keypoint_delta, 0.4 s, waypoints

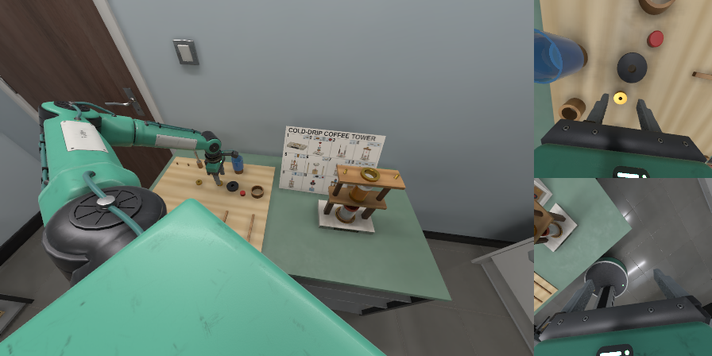R 513 325 68, 0 100 0, 78 0 -62, 110. L -224 662 578, 1 100 0, -15 0 -99, 52. Base. Head 38 49. Camera 1473, 0 76 65, 100 0 0

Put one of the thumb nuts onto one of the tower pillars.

R500500500 L484509505498501501498501501 B500499500
